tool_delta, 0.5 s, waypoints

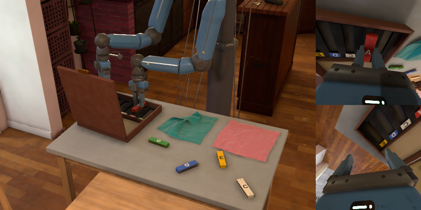R -305 949 1835, -5 100 -2, 41 0 -91, 94. L -122 1039 1734, -1 95 -30, 85 -14 -50, 25. Base. Camera 1875, -1 52 86, 100 2 0

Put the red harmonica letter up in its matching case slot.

R500500500 L501499506500500500475 B500500500
